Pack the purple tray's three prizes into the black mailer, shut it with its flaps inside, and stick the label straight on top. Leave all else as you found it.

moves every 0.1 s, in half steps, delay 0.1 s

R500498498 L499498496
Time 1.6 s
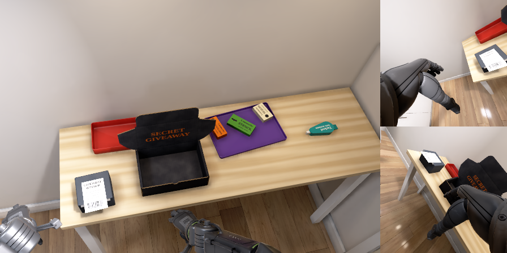C556 R505774343500600500441500581080t513490603i518589604m503590605r489590602l476588586e557678287 L406734333500600500559500419081t513510603i518411604m503410605r489410602l476412586e391684243

R500494498 L499496496
R500486498e500488502 L499486496e500488502
R499472496e503476503 L499472496e500474502
R501458496e505462503 L500456498e500458502
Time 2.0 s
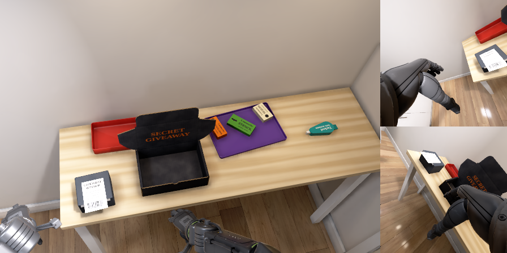C556 R505772344500600500441500581080t513490603i518589604m503590605r489590602l476588586e556677287 L406733333500600500559500419081t513510603i518411604m503410605r489410602l476412586e391684243

R501444496e494444499 L501444498e500450502
R500432498e476424494 L500432498e502446501
R500432498e476426496 L499434496e502446500
R500438498e485434498 L499438496e500446500
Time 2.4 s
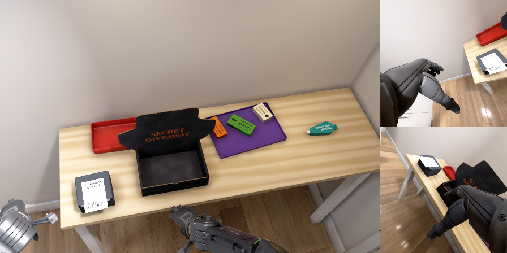C556 R505763343500600500441500581080t513490603i518589604m503590605r489590602l476588586e556669286 L406724333500600500559500419081t513510603i518411604m503410605r489410602l476412586e391676243

R499444496e496444501 L499444496e500448502
R500448498e503450503 L501448498e500448502
R500446498e501450504 L501448498e500448502
R500446498e501448504 L499446496e500448502
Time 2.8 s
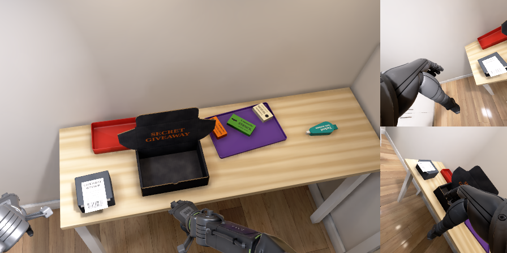C556 R505754343500600500441500581080t513490603i518589604m503590605r489590602l476588586e554658286 L406715333500600500559500419081t513510603i518411604m503410605r489410602l476412586e391667243

R499444496e499446502 L499444496e498448500
R499446496e503448503 L499446494e499448502
R499444496e500448502 L499444496e500448502
R501444498e499448502 L499446496e500448502
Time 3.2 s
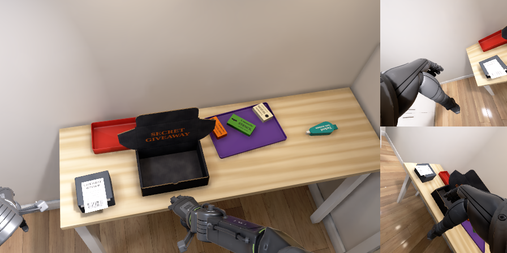C556 R505745343500600500441500581080t513490603i518589604m503590605r489590602l476588586e554650286 L406706333500600500559500419081t513510603i518411604m503410605r489410602l476412586e391659243

R501444498e499446502 L500444498e500448502
R499444496e501446504 L499446496e500446502
R499450496e512456507 L499450496e499446502
R499460496e526472512 L499460496e499450502
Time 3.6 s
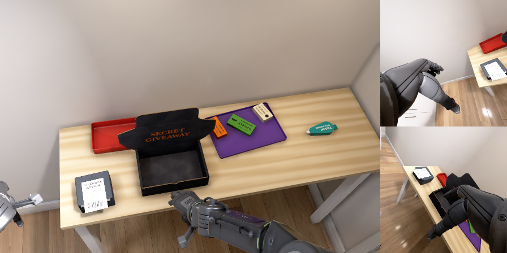C556 R505736343500600500441500581080t513490603i518589604m503590605r489590602l476588586e554641286 L406697333500600500559500419081t513510603i518411604m503410605r489410602l476412586e391650243

R500474498e521486511 L499474496
R500488498e512496507
Re501498504
hold
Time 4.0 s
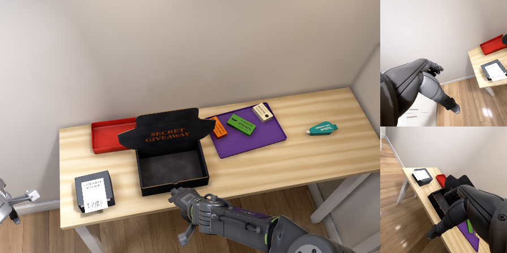C556 R505732344500600500441500581080t513490603i518589604m503590605r489590602l476588586e558637287 L406693333500600500559500419081t513510603i518411604m503410605r489410602l476412586e391643243

hold
hold
hold
R501498496
B501496500
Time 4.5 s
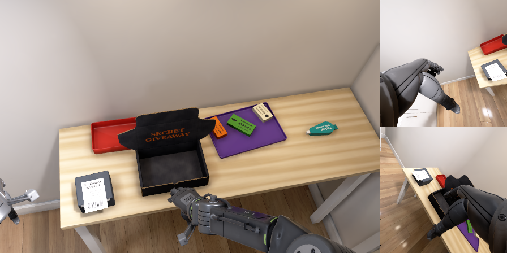C556 R505732344500600500441500581080t513490603i518589604m503590605r489590602l476588586e557637287 L406693333500600500559500419081t513510603i518411604m503410605r489410602l476412586e391643243

B502489499
B504482499
B506475498
B507468498
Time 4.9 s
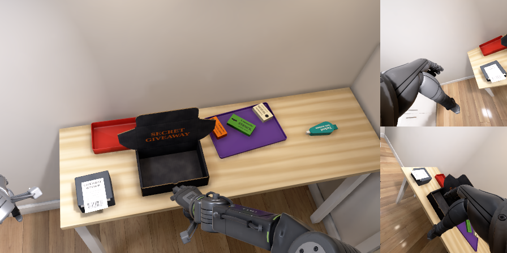C556 R507732346500600500441500581080t513490603i518589604m503590605r489590602l476588586e560637290 L408692335500600500559500419081t513510603i518411604m503410605r489410602l476412586e393643246

B508461497
B509455497
B511450497
B512446497
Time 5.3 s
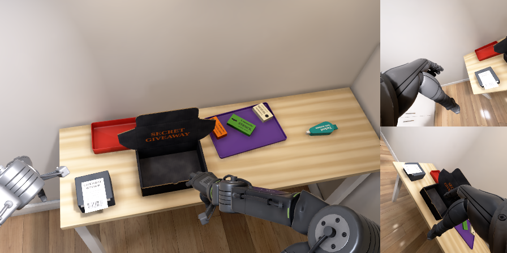C556 R519732358500600500442500581080t513490603i518589604m503590605r489590602l476588586e571637301 L420693348500600500558500419081t513510603i518411604m503410605r489410602l476412586e404643258

B512442496
B513439496
B513437496
B514435496
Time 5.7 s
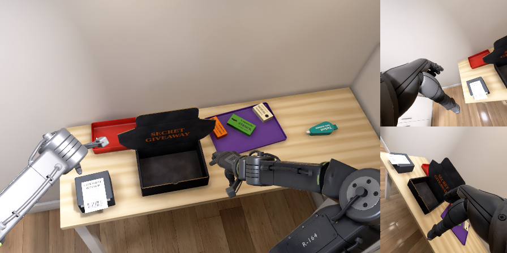C556 R536732375500600500442500582080t513490603i518589604m503590605r489590602l476588586e588637318 L437693366500600500557500418081t513510603i518411604m503410605r489410602l476412586e421643277

B514434496
L501498496 B514435496
B513437496
B513439496
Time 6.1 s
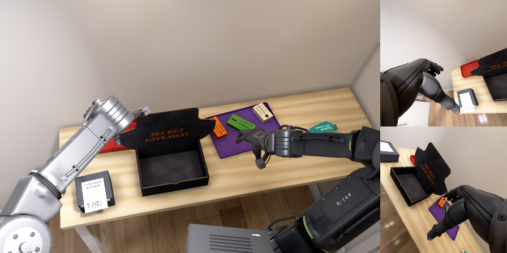C556 R557732395500600500443500582080t513490603i518589604m503590605r489590602l476588586e607637337 L458693388500600500556500417081t513510603i518411604m503410605r489410602l476412586e440643298

B512442496
B511446496
B511450496
B510455497
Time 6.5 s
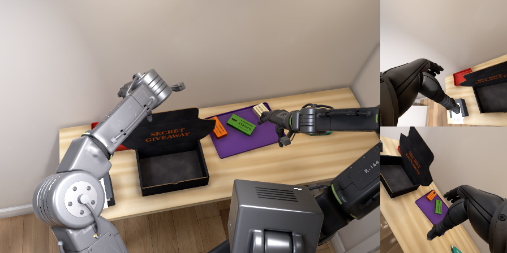C556 R575732412500600500444500583080t513490603i518589604m503590605r489590602l476588586e625637353 L477693406500600500556500417081t513510603i518411604m503410605r489410602l476412586e457643316

B508461498
B507467498
B506474498
B504482499
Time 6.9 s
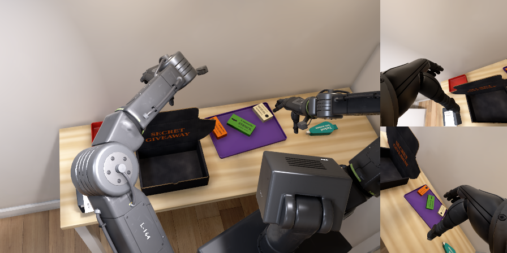C556 R588732425500600499445500583080t513490603i518589604m503590605r489590602l476588586e638637365 L489693419500600500555500416081t513510603i518411604m503410605r489410602l476412586e469643329

B502489499
hold
hold
hold
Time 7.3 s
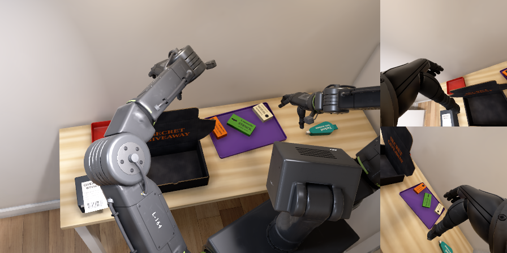C556 R592732428500600500445500584080t513490603i518589604m503590605r489590602l476588586e642637368 L494693423500600500555500416081t513510603i518411604m503410605r489410602l476412586e473643333

hold
hold
hold
L501502496500502500500
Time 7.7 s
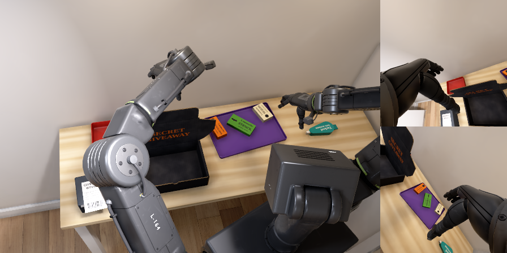C556 R592732428500600500445500584080t513490603i518589604m503590605r489590602l476588586e642637369 L493693423500600500555500416081t513510603i518411604m503410605r489410602l476412586e473643334

L502512491497508497500e484514504
L507528486494518491500e462534505
L512548481492530485500e438560507
L512562472493540479500e414588503
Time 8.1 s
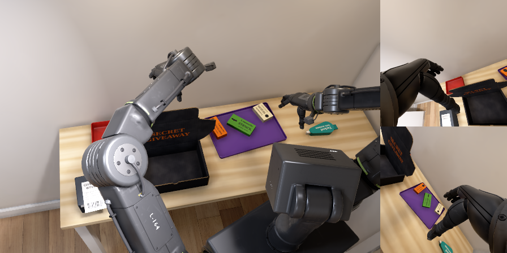C556 R592732428500600500445500584080t513490603i518589604m503590605r489590602l476588586e642637369 L494694422501600498551498414081t513510603i518411604m503410605r489410602l476412586e471645334

L506566466496548476500e395616493
L491562457502552475500e386640479
L469556450510552475500e385658458
L441550445520546481500e391670436
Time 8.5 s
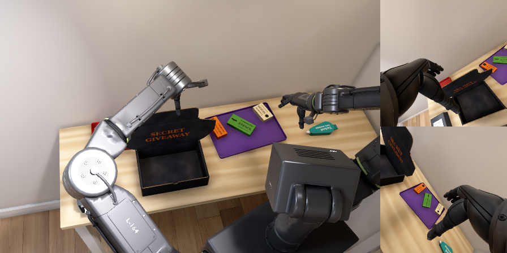C556 R592732428500600500445500584080t513490603i518589604m503590605r489590602l476588586e642637368 L496705417512599494527490404081t513510603i518411604m503410605r489410602l476412586e455661333

L412544437528536487500e405672414
L388542431533524498500e421666390
Re501500504 L372540423533514508500e439646379
L367538420530506519500e459624376
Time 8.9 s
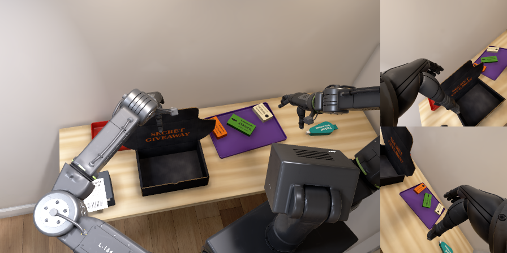C556 R592732428500600500445500584080t513490603i518589604m503590605r489590602l476588586e641637368 L485712409520598503504503400081t513510603i518411604m503410605r489410602l476412586e438688320

L375534420523500525500e475594383
L393528426517498527500e484566395
L417520438510496524500e492542418
L444514456505498519500e497526445
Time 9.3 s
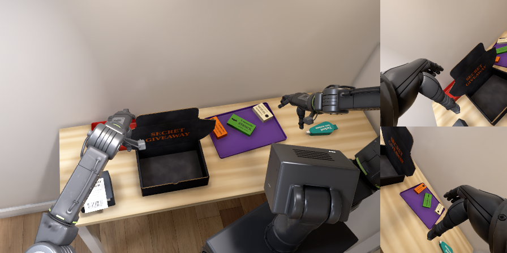C556 R592732428500600500445500584080t513490603i518589604m503590605r489590602l476588586e642637369 L463718396509598518501518402081t513510603i518411604m503410605r489410602l476412586e433706300

L469506475503498512500
hold
hold
hold
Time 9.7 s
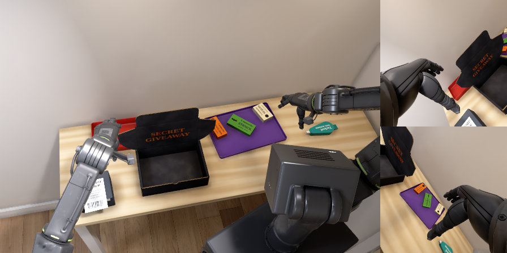C556 R592732428500600500445500584080t513490603i518589604m503590605r489590602l476588586e642637369 L456720391500598521500521402081t513510603i518411604m503410605r489410602l476412586e432709293

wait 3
L501498496
L503498495
hold
hold
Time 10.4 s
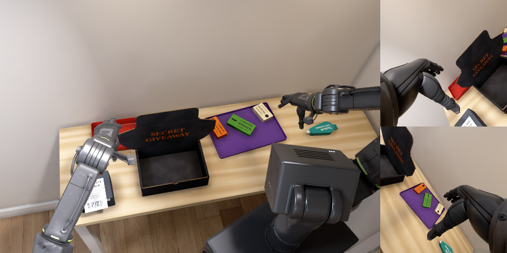C556 R592732428500600500445500584080t513490603i518589604m503590605r489590602l476588586e642637369 L456720391500598521500521402081t513510603i518411604m503410605r489410602l476412586e432709293

hold
R488532519505508511500t500504501i500496501m500496500r500496500l500497502e573590527
R476564543512516524500i500495501m500495500r500495500e615674550
R462592563517522535500i500494501m500495500r500495500l500497502
R458600570520524538500t500505500i500495500m500495500r500495500l500496502
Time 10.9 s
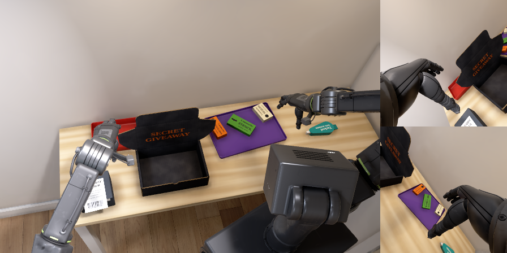C556 R590736430495600502448496586080t513493604i518585605m503586605r490586602l476586587e651648372 L456720390500598521500521402081t513510603i518411604m503410605r489410602l476412586e432709293

R455598567522524538500t500504501i500499500m500499500r500496500
R451592560521524536500t500515502i500494501m500497500
R451584553515528527500t500503500i500499500m500499500
R457576550507534519500t500511500i500494500m500496500
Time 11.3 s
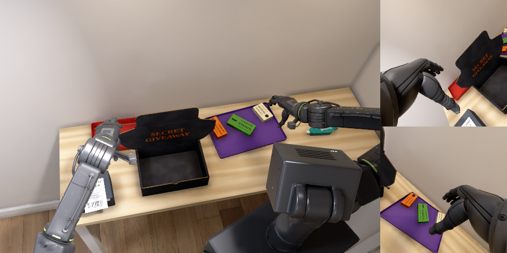C556 R584752443475596514464477590069t513500605i518580606m503583605r490581602l476582589e661681382 L457720391500598521500521402081t513510603i518411604m503410605r489410602l476412586e432709293

R464570546497540511500t500494499i500502499m500499500
R469564543491544504500t500494499
R471556540486544501500
R472552538484546500500
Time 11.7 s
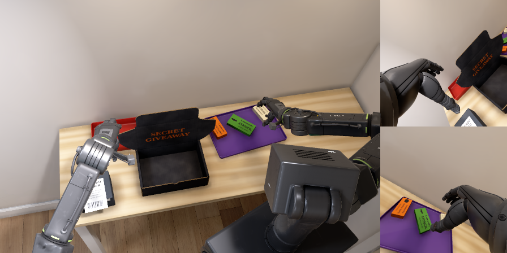C556 R577764451470593520485475596066t513501605i518579605m503580605r490581602l476582589e656697391 L456720391500598521500521402081t513510603i518411604m503410605r489410602l476412586e432709293

R474550535484546500500
R475550533484546500500
R475548533483546498500
R475548533483546498500
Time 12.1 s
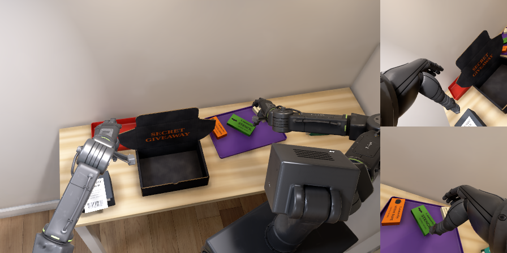C556 R572773458475595518510484598069t513498604i518580605m503580605r490581602l476582589e647710398 L456720391500598521500521402081t513510603i518411604m503410605r489410602l476412586e432709293

R476548535483546498500
R476548535485546499500
R474548535485546499500
R475546533485544499500
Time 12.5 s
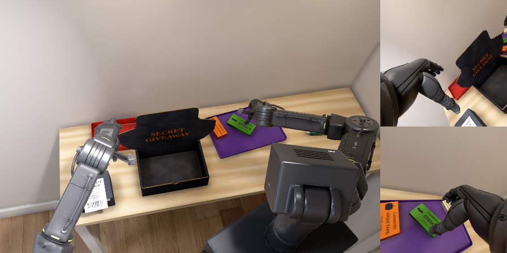C556 R568782464479597514535494593069t513498604i518580605m503580605r490581602l476582589e635720403 L456720391500598521500521402081t513510603i518411604m503410605r489410602l476412586e432709293

R482532521489532499500
hold
R498504500
hold
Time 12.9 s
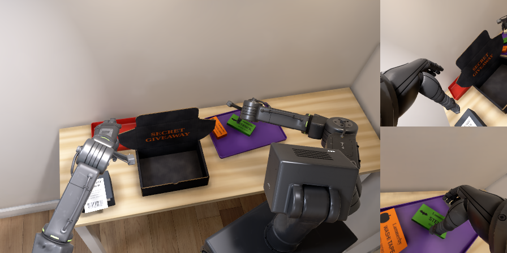C556 R565788468482598511553500585070t513498604i518580605m503580605r490581602l476582589e625727406 L456720391500598521500521402081t513510603i518411604m503410605r489410602l476412586e432709293

hold
hold
hold
hold
R501498498
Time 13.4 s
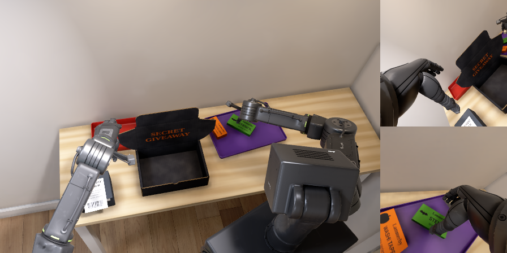C556 R565788468483598511553500584070t513498604i518580605m503580605r490581602l476582589e624727406 L456720391500598521500521402081t513510603i518411604m503410605r489410602l476412586e432709293

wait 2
R501532498
R502564500
R500582500
R500576500e472528495
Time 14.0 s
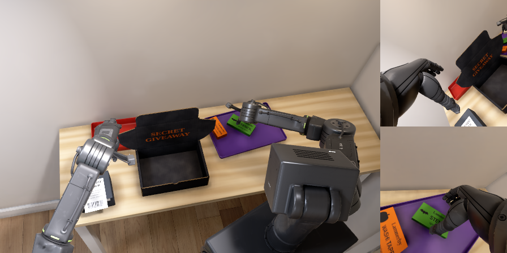C556 R565792468483598511553500585070t513498604i518580605m503580605r490581602l476582589e623729405 L456720391500598521500521402081t513510603i518411604m503410605r489410602l476412586e432709293

R500560498
R501544498
R501526498500502500500
R501512498
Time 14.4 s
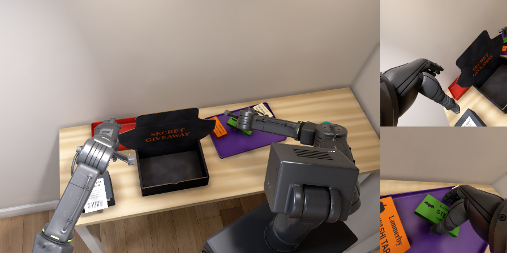C556 R565804468483598511553500585070t513498604i518580605m503580605r490581602l476582589e620733404 L456720391500598521500521402081t513510603i518411604m503410605r489410602l476412586e432709293

hold
hold
hold
Rt500503500i500496500m500497500r500497500
Rt500509500i500491500m500492500r500492500l501495502
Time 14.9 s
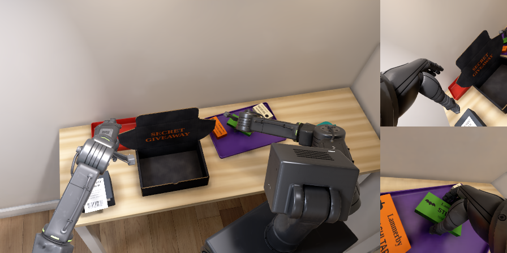C556 R565805468483598511554500584069t513498604i518580605m503580605r490581602l476582589e619734404 L456720391500598521500521402081t513510603i518411604m503410605r489410602l476412586e432709293

Rt500504500i500499500m500499500r500493500l501494503
Rt500507500i500497500m500498500r500493500l500492502
Rt500513500i500493500m500496500r500494500l500493501
Rt501519499i500488500m500493500l500496500
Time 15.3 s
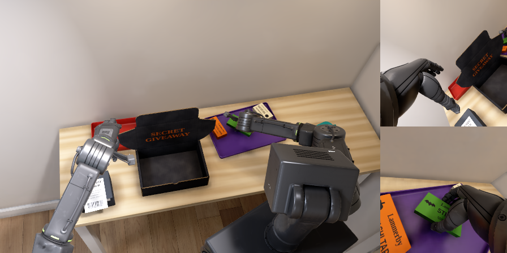C556 R565805468483598511554500584057t513506605i518574605m503576605r490572602l477573592e619734404 L456720391500598521500521402081t513510603i518411604m503410605r489410602l476412586e432709293

R500492498r500498500l500500499
R500462498t500519497i500489499m500495499r500497500l499505499
R501426494500498500500
R497410478500492500500l499504499
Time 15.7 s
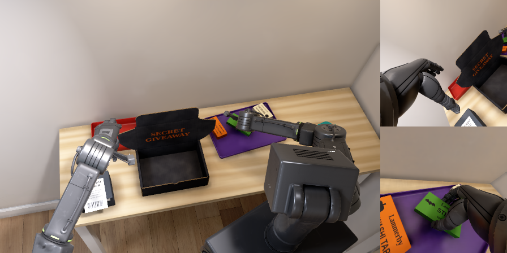C556 R565802468483598511554500584051t514508605i518572605m503572605r489572602l477572593e619733404 L456720391500598521500521402081t513510603i518411604m503410605r489410602l476412586e432709293

R494414458500484500500t500518498
R487434431500472500500
R483452407500460500500e555464490
R479466390500454500500
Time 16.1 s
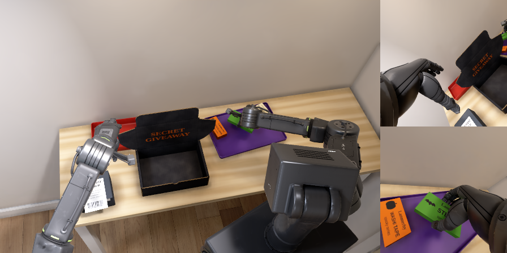C556 R563789461482598510545499589051t513508605i518571605m503572605r489571602l477575592e627728404 L456720391500598521500521402081t513510603i518411604m503410605r489410602l476412586e432709292

R477472384498450500500
R475474381498450500500
R473476383498450500500
R463478392498450500500
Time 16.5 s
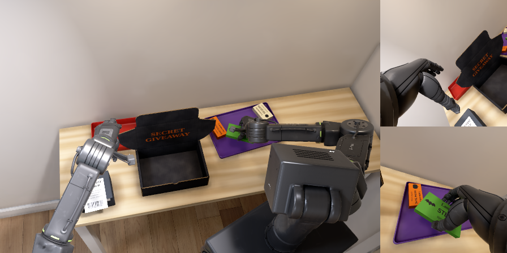C556 R559784442480598505519499598051t513508605i518571605m503572605r489571602l477575592e635723402 L456720391500598521500521402081t513510603i518411604m503410605r489410602l476412586e432709293

R451482403498450500500
R434486417498450500500
R419490429498450500500
R402494444498450500500e446526522
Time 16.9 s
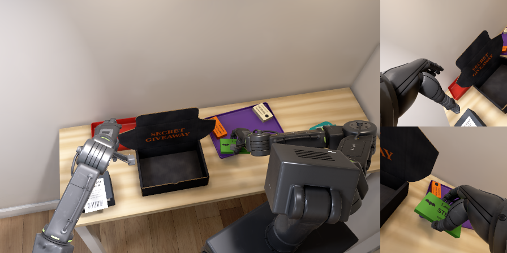C556 R551782427479598499491500600051t513508605i518571605m503572605r489571602l477575592e637722401 L456720391500598521500521402081t513510603i518411604m503410605r489410602l476412586e432709293

R390496455500450500500
R381498461500450500500t499518498m500496500r501497500
R378500464500450500500
R376500467500450502500
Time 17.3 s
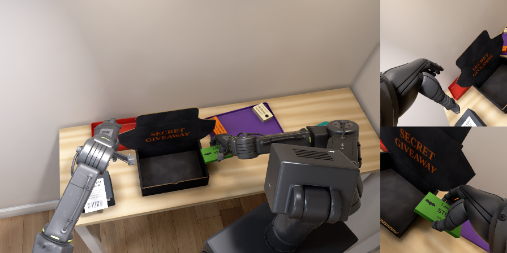C556 R533782419481598493463500593051t513508605i518571605m503572605r490572602l477575592e627727404 L456720391500598521500521402081t513510603i518411604m503410605r489410602l476412586e432709293

R376498467500452502500e403518524
R376498467500452502500
R383498469500454502500
R416498477500466502500
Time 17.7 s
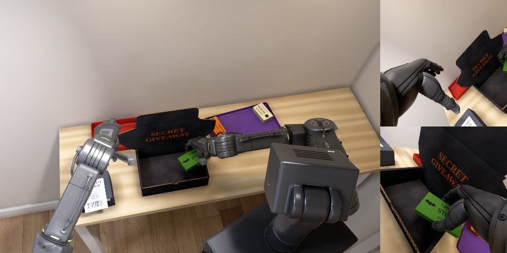C556 R512782414484598488439500579051t512508604i518571605m503572605r490572602l477575592e611731408 L456720391500598521500521402081t513510603i518411604m503410605r489410602l476412586e432709293

R456498488 L501498498
hold
hold
hold
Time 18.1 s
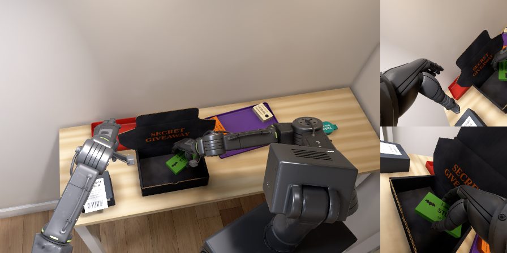C556 R504782411485598486430500572051t512508604i518571605m503572605r490572602l477575592e603732409 L456720390500598521500521402081t513510603i518411604m503410605r489410602l476412586e432709292

hold
hold
R502528500
R502558500
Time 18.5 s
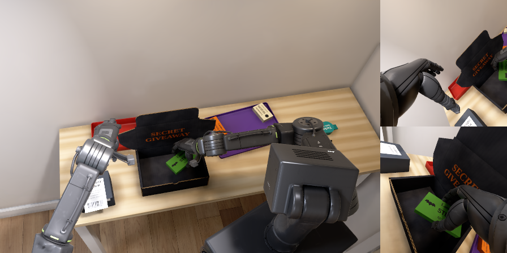C556 R504782412485598486430499572051t512508604i518571605m503572605r490572602l477575592e603732409 L456720391500598521500521402081t513510603i518411604m503410605r489410602l476412586e432709292

R504582499t501518498
R502588500500500500500
R504582499e487528481
R501572498
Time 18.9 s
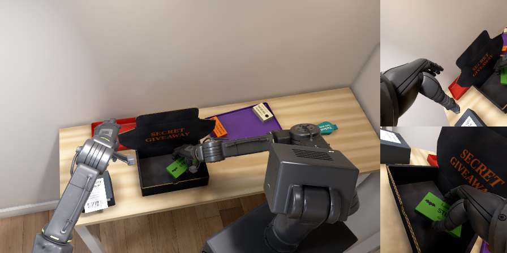C556 R504795412485598485430500572051t513508604i518571605m503572605r490572602l477575592e602736406 L456720391500598521500521402081t513510603i518411604m503410605r489410602l476412586e432709292

R501556498
R501542498
R504524499
hold
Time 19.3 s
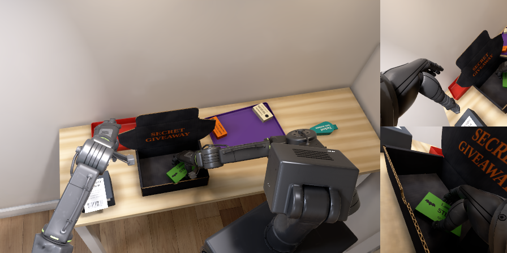C556 R504804412485598485430500572051t513508604i518571605m503572605r490572602l477575592e600740404 L456720391500598521500521402081t513510603i518411604m503410605r489410602l476412586e432709292

R502502500
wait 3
Rt501509500i500495500m500498500r500499500
R504498499t501500500i500499500m500499500r500499500
Rt500499500i500501500m500501500r500501500l500501500
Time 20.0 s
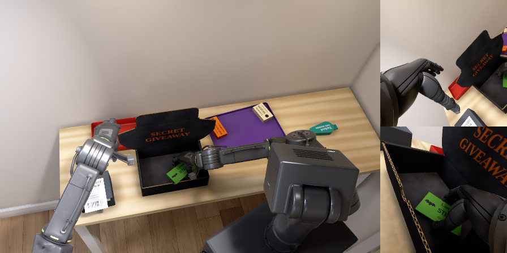C556 R504805412485598486430500572052t513507605i518571605m503572605r490572602l477575592e600741403 L456720391500598521500521402081t513510603i518411604m503410605r489410602l476412586e432709292

R506492499t499499500i500502500m500502500r500502500l500502499
R504454499t499499500i500503500m500503500r500503500l500503499
R502414500t500498500i500503500m500503500r500504500l500504499
R504384499t500494500i500505500m500505500r500506500l500506498e514452534
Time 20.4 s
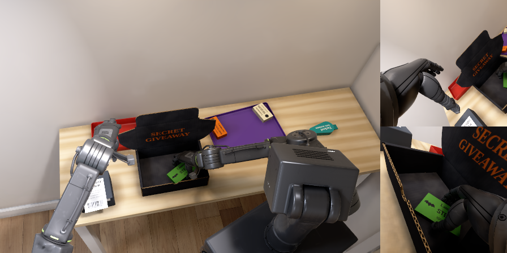C556 R505804412485598486430500572056t512505605i518574605m503574605r490574602l477575592e601740403 L456720391500598521500521402081t513510603i518411604m503410605r489410602l476412586e432709292

R513382501500502498500t500495500
R539406509497512495500l500502499
R568436516494524491500
R596466524491534488500
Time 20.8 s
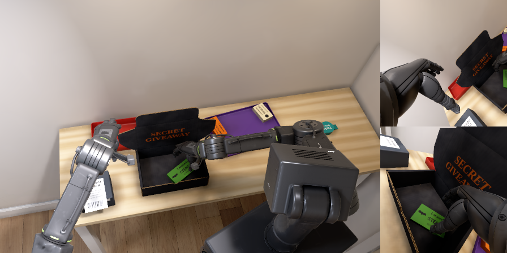C556 R506786412485598486432500573066t512500605i518578605m503579605r490579602l477580590e604733408 L456720390500598521500521402081t513510603i518411604m503410605r489410602l476412586e432709292

R612484528488540486500
R621494532488542484500e577468495
R626498533488544484500e579462493
R626498533488544484500
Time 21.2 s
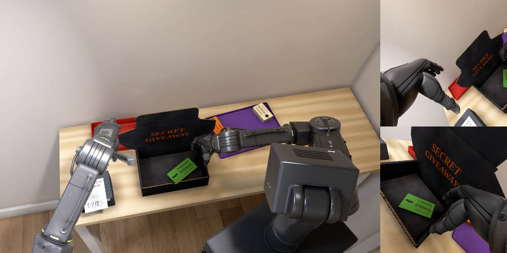C556 R523781417488598483449509585066t512500605i518579605m503579605r490579602l477580590e616728408 L456720391500598521500521402081t513510603i518411604m503410605r489410602l476412586e432709292

R624498533488544484500
R618498535488544484500
R611500541490544484500
R599500550493544487500
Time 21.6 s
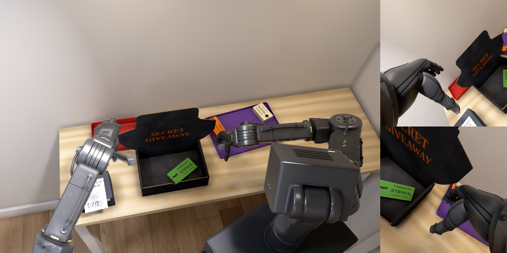C556 R543781422492597479472518594066t512500605i518579605m503579605r490579602l477580590e629722406 L456720391500598521500521402081t513510603i518411604m503410605r489410602l476412586e432709292

R586502557500544492500
R574504564505546495500
R562506569508546498500
R554506575508546498500
